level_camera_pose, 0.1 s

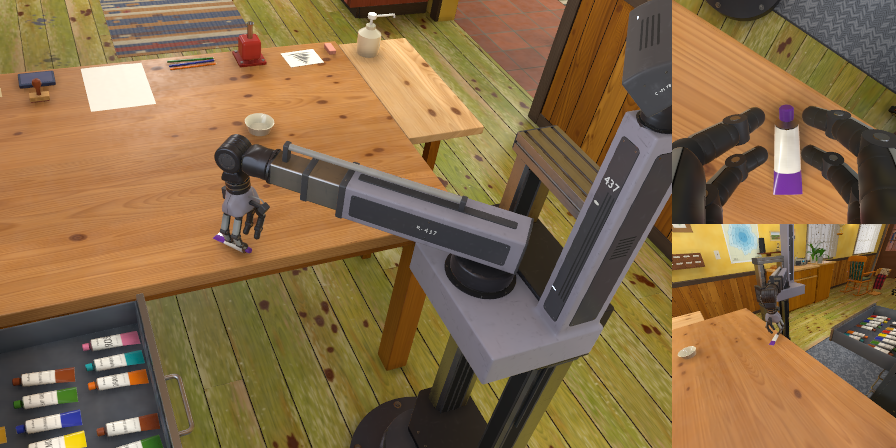R -103 1230 1263, 13 99 -9, -58 0 -81, 29, tips 19 -22 147, 18 23 147, -18 22 147, -18 -22 147. Camera 2030, 7 68 73, 99 -10 0
R474807566513599491442500419029t500500500i500500500m500500500r500500500

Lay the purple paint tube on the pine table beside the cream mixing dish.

R474807565513599491443500418029
